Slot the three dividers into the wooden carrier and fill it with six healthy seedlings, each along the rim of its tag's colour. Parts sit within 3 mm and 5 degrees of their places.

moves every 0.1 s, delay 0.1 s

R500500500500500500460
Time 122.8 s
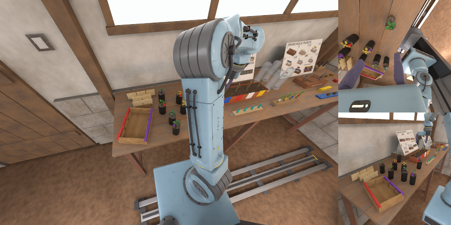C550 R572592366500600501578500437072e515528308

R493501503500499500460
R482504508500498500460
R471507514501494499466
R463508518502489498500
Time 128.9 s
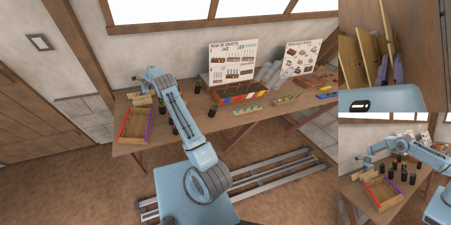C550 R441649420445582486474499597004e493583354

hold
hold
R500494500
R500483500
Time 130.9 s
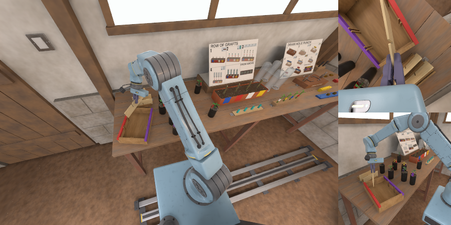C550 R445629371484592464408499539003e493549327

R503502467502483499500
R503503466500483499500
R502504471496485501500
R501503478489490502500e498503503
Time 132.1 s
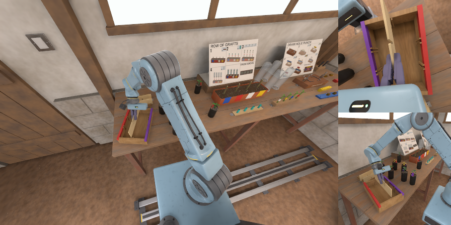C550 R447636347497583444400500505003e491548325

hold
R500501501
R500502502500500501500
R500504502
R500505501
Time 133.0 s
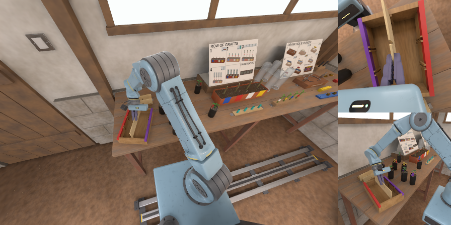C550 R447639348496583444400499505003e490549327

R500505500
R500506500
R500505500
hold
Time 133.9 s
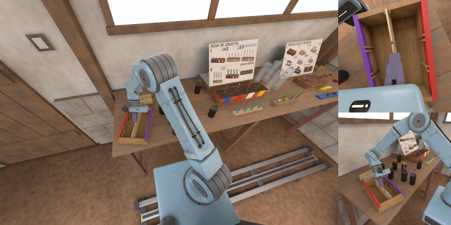C550 R447642348496583444400499505000e490551328

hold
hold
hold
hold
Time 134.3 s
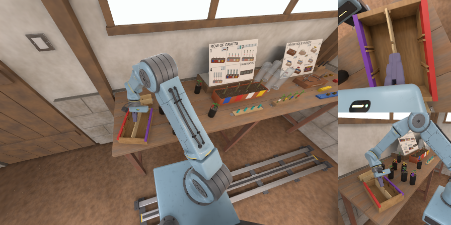C550 R447642348496583444400499505000e490550327

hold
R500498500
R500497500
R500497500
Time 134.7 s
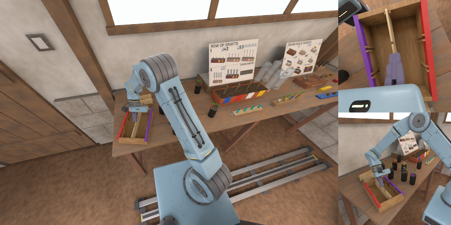C550 R447641348496583444400499505000e490550327

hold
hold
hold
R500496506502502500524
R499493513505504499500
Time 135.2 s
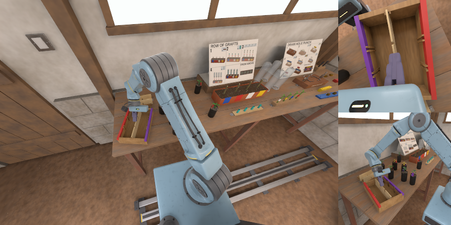C550 R447641348496583444400499506000e490550327

R499494515510506499500
R499497514513508499500
R500498515510511498500
R499499518505514498500
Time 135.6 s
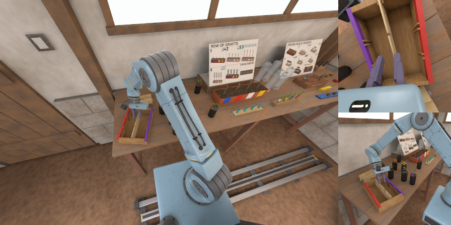C550 R446638354492590458401499516024e491546323

R498499520502516499500
R499498520499517500500
R498498519497517501500
R498499519497518502500
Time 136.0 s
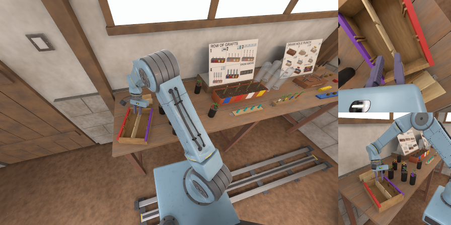C550 R446638363483591462408500540024e491548326

R498499519497517502500
R499499520497517502500
R498499520497517503500
R498499519497517503500
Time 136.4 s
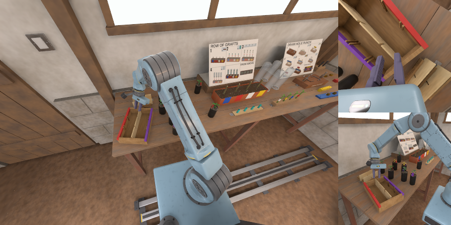C550 R445637371470588464422500563024e493550330

R498500519497517503500
R498500520497517503500
R499500521498517503500
R499500520498517503500
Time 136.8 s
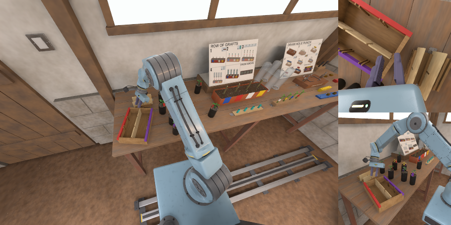C550 R444637379459585468439500579024e494552332

R498499519499517503500
R498499520499516502500
R499500520500515502500
R500501520500512501500
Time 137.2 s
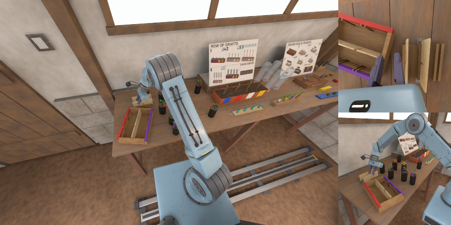C550 R443636388448583478461500592024e494553334

R500501519500508500500
R500501518500504500500
R500500510
R500500503
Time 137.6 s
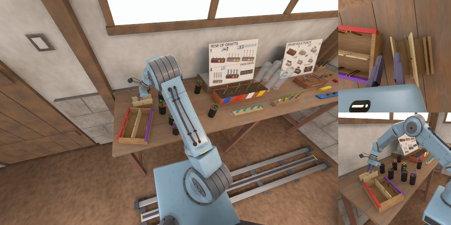C550 R443637396445582485473500596024e494556337

hold
hold
R498510498501501500500
R496520497502501501500
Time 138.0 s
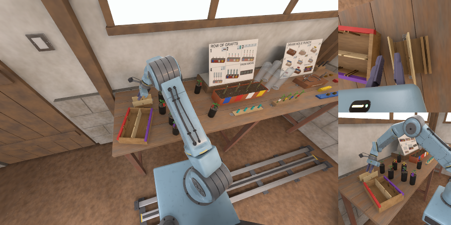C550 R443638397445582486474499597024e493557337

R495523496
R497521496
R497517495
R498512496
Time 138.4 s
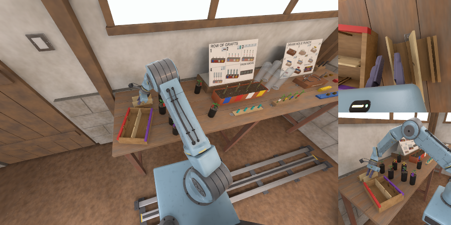C550 R441648395444582487474498597024e492560339

R500506497
R500502499
hold
hold
R500500500500500500476
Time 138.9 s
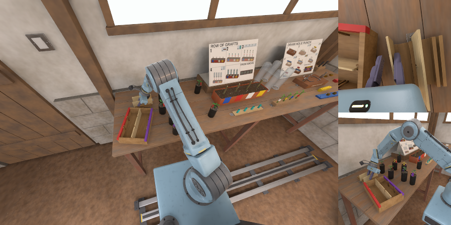C550 R441649395444582487474498597024e491561339

hold
hold
hold
hold
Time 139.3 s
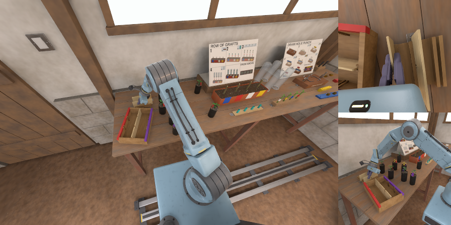C550 R441649394444582486474498597004e491561339

hold
R500498501
R500489501
R500479499
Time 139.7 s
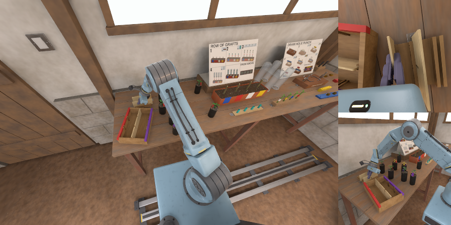C550 R441649394444582486474498596003e492560339

R499470492501502500500
R498468482500504500500
R498472469500506500500
R498483461500508500500
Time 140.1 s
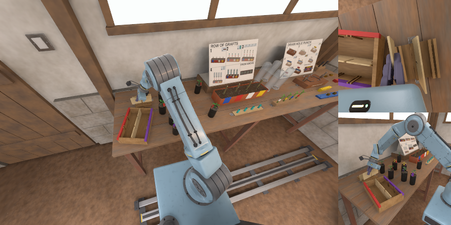C550 R440636389443582489478498598003e494549329

R497490456500508500500
R498494454500508500500
R499497454500508500500
R498499455500508500500
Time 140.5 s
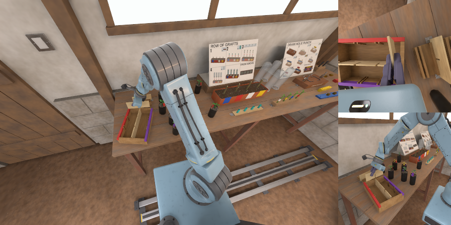C550 R440632369442581497491497600003e496537313

R498501456500508499500
R498501459499508499500
R499502464499506500500
R499503470500504500500
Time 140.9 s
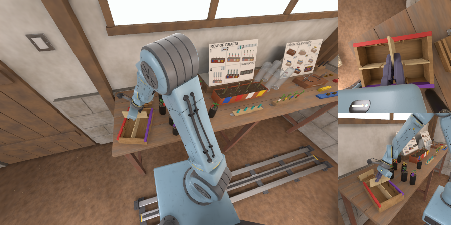C550 R439632352442581503502498600003e498532304

R499504478
R499505484
R500504492
hold
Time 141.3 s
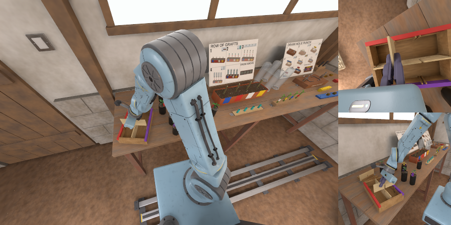C550 R438634342442581505506498600003e500530299

hold
hold
hold
R499500501
R498500501500500501500
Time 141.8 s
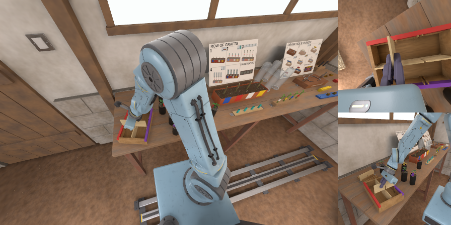C550 R438634341442581505505498600003e500530299

R498502500
R499504500
R500505500
R500506500
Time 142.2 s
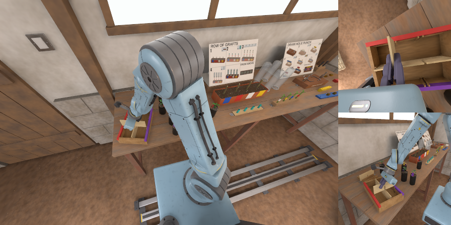C550 R438636341441581505505498600003e499531300

R500506500
R500505501
R501505501
R500506500
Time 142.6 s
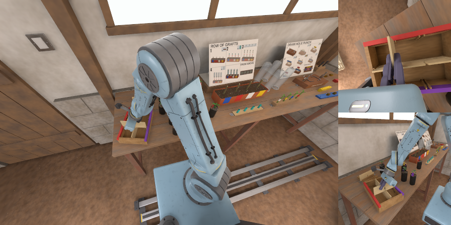C550 R438638341441581505505498600003e497532302

R500506500
R500505500e494503501
R500505500e494503501
R500506500e496503502
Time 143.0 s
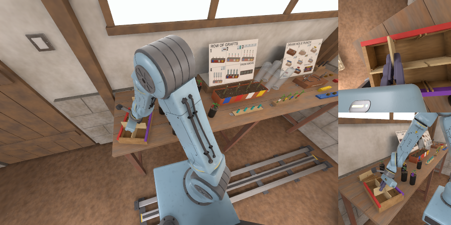C550 R438641342441581505505498600003e495533303

R500506500
R500505500
R500506500
R500506500
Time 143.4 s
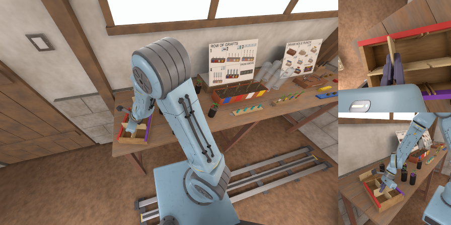C550 R438643342441581505505498600003e494534304

R500505500
R500505500
R500506500
R500506500
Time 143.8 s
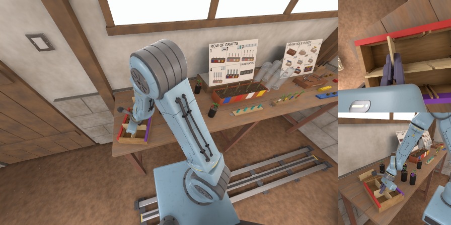C550 R438645342441581505505498600003e493535305

R500505500
R500505500
R500506500
R500506500
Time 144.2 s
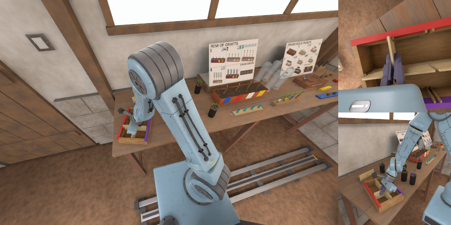C550 R437648342441581505505498600003e490537306

R500505500
hold
hold
R500500500
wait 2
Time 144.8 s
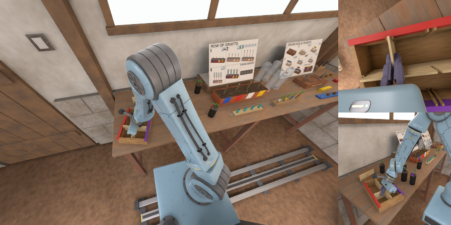C550 R437649341441581505505498600003e490537306

hold
R500500500500500500518
hold
hold
hold
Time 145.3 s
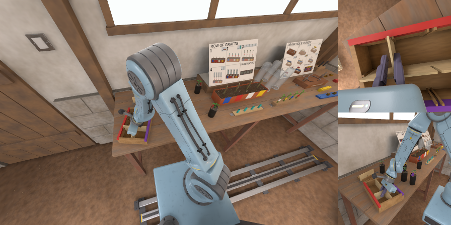C550 R437649341441581505505498600020e490537306

hold
R500492501
R500479502
R500466503
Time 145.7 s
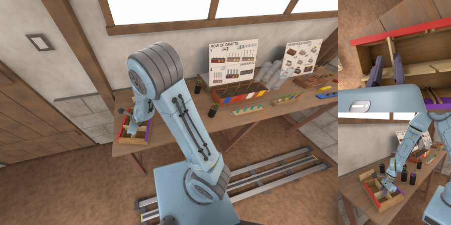C550 R438645342441581505505498600024e493535305

R499459504
R500467519500499500500
R501483538500496500500
R501496550500494500500
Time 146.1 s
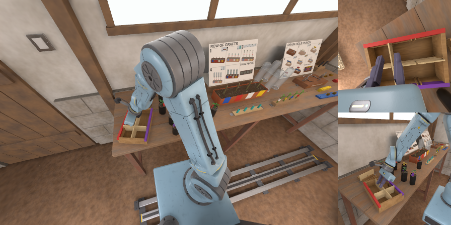C550 R438631351441581503503498600024e499532303

R501499552500493500500
R501499552500492500500
R502500551500492500500
R502501550500492500500
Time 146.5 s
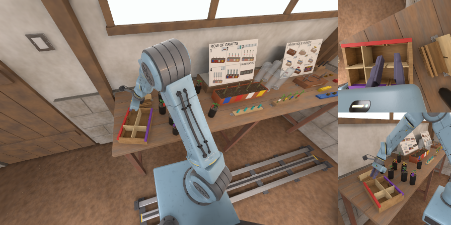C550 R439631373442581497491498600024e495540317

R501501551500492500500
R501503550500492500500
R502503548501492500500
R502505545501494500500
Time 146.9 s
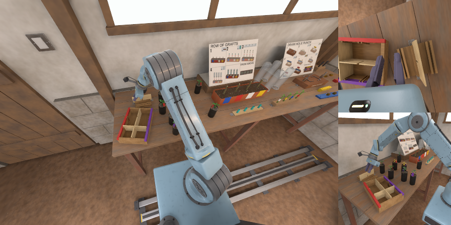C550 R439631393443582490480498598024e494549330

R501506537501496500500
R500508528500497500500
R500511519
R500508510
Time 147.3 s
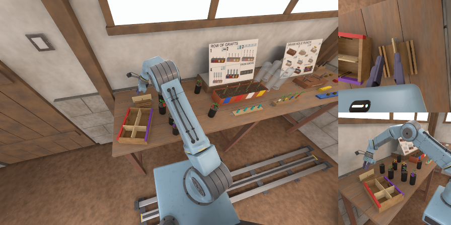C550 R440634408445582487474498596024e493563342

hold
R500500500
hold
hold
R499507499
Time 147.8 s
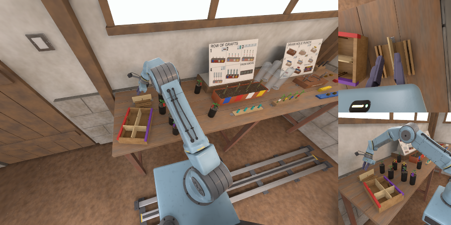C550 R440636409444582487474498596024e493566344

R497517497
R496523496500500501500
R496524496
R497519496e493506500
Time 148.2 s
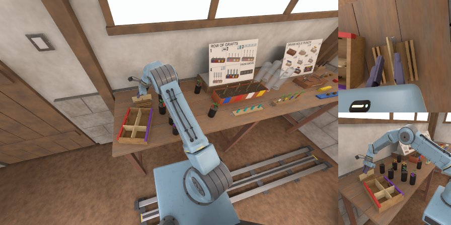C550 R439643408444582487474498596024e493568345

R498514495
R499508496
hold
R500501500
